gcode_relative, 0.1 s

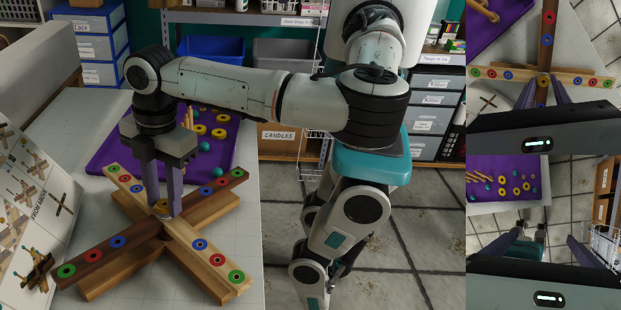R 277 -128 347, 0 0 -100, 0 -100 0, 128. L 358 537 100, 0 0 -100, -97 26 0, 41. Base. Camera 102 991 568, 22 -79 -57, -95 -29 3

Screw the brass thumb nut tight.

T2 G91 G1 X0.0 Y0.0 Z0.0 A0.0 B0.0 C11.9 S41.0
